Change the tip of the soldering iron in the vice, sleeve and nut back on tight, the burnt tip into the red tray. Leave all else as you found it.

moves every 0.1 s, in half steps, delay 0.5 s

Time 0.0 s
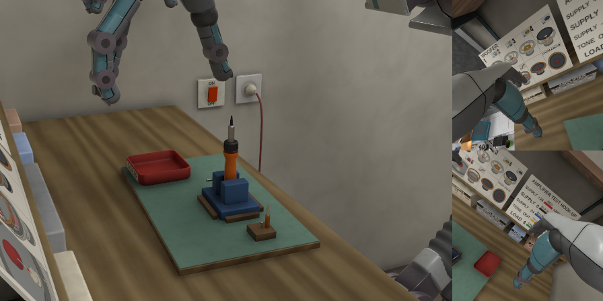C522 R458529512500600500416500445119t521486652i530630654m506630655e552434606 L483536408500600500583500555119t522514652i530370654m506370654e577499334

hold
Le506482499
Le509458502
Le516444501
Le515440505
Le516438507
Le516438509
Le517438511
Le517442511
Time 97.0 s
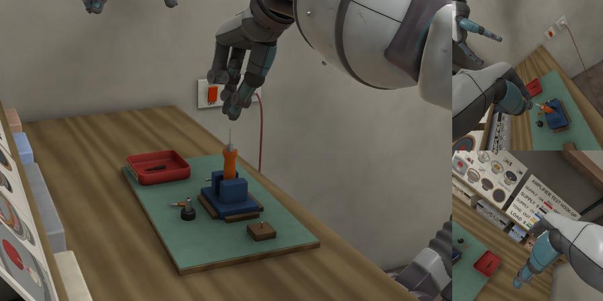C522 R458529512500600500416500445119t521486652i530630654m506630655e552434606 L500563466480598500551510414000t521455652i524431655m509445584e568524339

L483584489505502495500
L493584495503500495500
L498572498503500495500
L500556498503500493500
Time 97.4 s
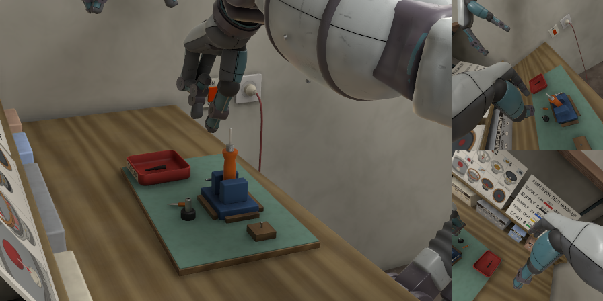C522 R458529512500600500416499445119t521486652i530630654m506630655e552433606 L489565458485599502551510415016t521467652i523417655m509446592e569526339

L500536500503500493500
L498520500503500495500e500506502
L500508500
L500502500502500498500
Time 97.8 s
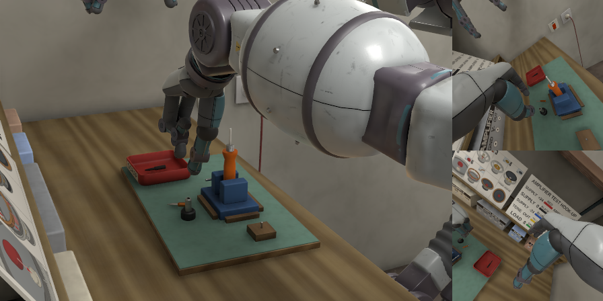C522 R458529512500600500416500445119t521486652i530630654m506630655e552434606 L485581455490599506551510415016t521467653i523416655m509445593e570537339

hold
L500500500500500500500
hold
hold
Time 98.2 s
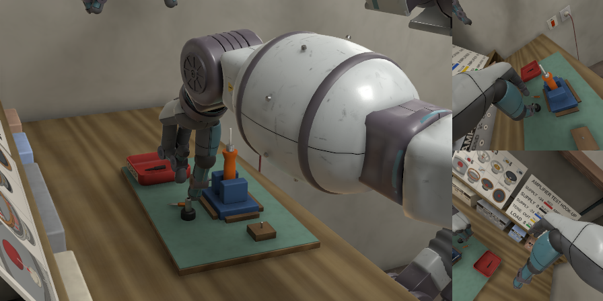C522 R458529512500600500416500445119t521486652i530630654m506630655e552434606 L485590455494600508551510415016t521467653i523416655m509445593e571542340

hold
hold
L500508498
L502516498
L502524498
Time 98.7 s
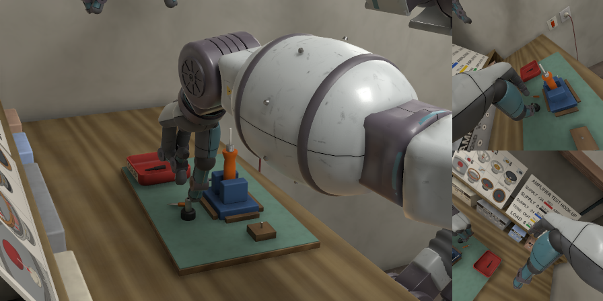C522 R458529512500600500416500445119t521486652i530630654m506630655e552434606 L485590455495599509551510415016t521467653i523416655m509445593e571542340

L502526498
L502524498
L502520498t500498500i500502500
L502514498
L500508500t501494499i501506499m500500499
L500502500t500497500i500502500m499500500
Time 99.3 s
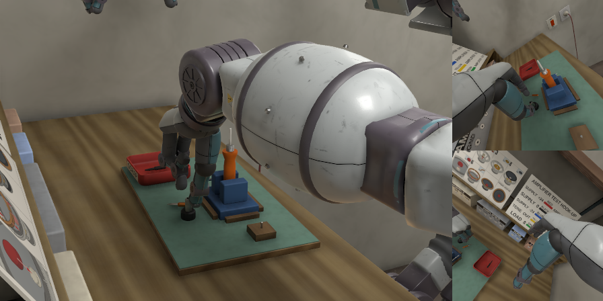C522 R458529512500600500416500445119t521486652i530630654m506630655e552434606 L485593455495599509551510415016t521467653i523416655m509445593e571543340

Lt500497499i500503499
Lt500501500i500499500m500500501
Lt500497500i500503500
Li500502501
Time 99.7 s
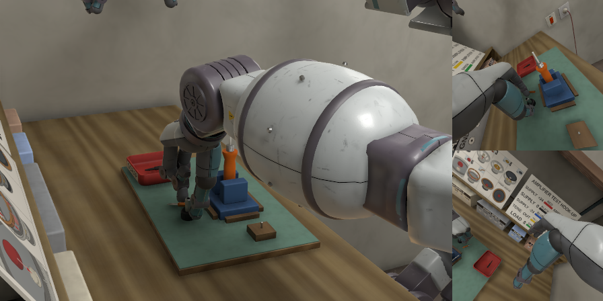C522 R458529512500600500416500445119t521486652i530630654m506630655e552434606 L485598455495600509551510415014t521466653i523418655m509445593e572546340

Lt500496500i500503500
Lt500496500i501504500
Li501505500
Lt500497500
Lt499497500i500505500
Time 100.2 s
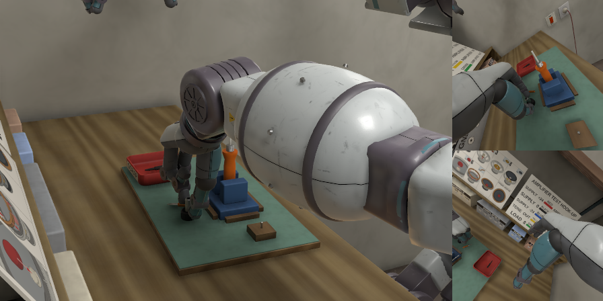C522 R458529512500600500416500445119t521486652i530630654m506630655e552434606 L485598455495600509551510415009t522462653i523421655m508445593e572546340

Lt499496500i500505500
Lt500499500i500502499
Lt501495498i501506497m500500498
Lt502491497i502510496m500501496
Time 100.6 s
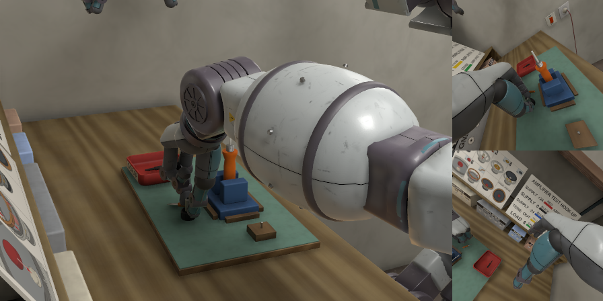C522 R458529512500600500416500445119t521486652i530630654m506630655e552434606 L485598455495600509551510415001t522457653i524426655m509445593e572546340

Lt502489496i502511496
Lm500500496
Lt502491498i501508498m500500496
Lt501495499i500504499m500500496
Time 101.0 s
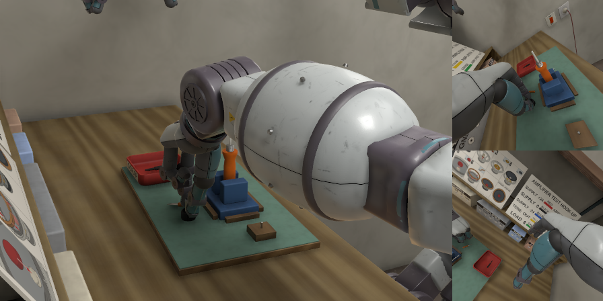C522 R458529512500600500416500445119t521486652i530630654m506630655e552434606 L485598455495599509551510415000t521456653i524429656m509445593e572546340

Lt501497499i500503499m500500496
Lm500500496
Lt502496499
L500496500m500499498
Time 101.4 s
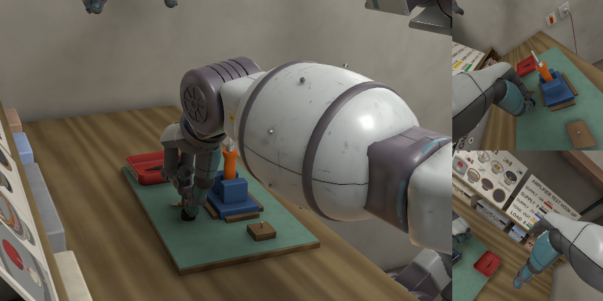C522 R458529512500600500416500445119t521486652i530630654m506630655e552434606 L485598454495600509551510415000t521455653i525431654m509446590e572546340

L500490500
L503484493
L507482484
L517488466e528486476
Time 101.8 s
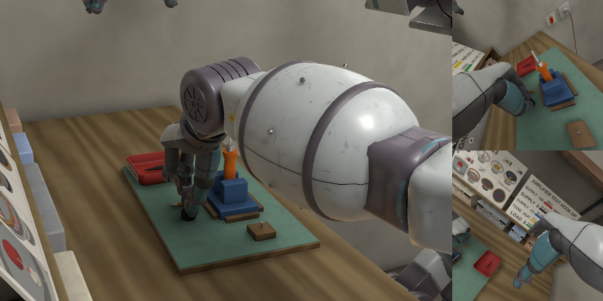C522 R458529512500600500416500445119t521486652i530630654m506630655e552434606 L485598454495600509551510415000t521455653i524430655m509446584e572546340

L524498452e542490468
L521506457
L511512475
L504512491
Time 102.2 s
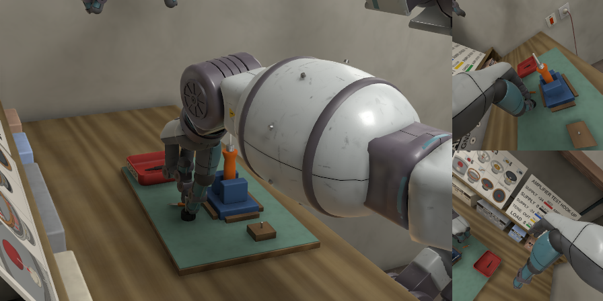C522 R458529512500600500416500445119t521486652i530630654m506630655e552434606 L486596454495599509551510415000t522456653i524430655m509445582e573545340

L500508498
L500504500
hold
hold
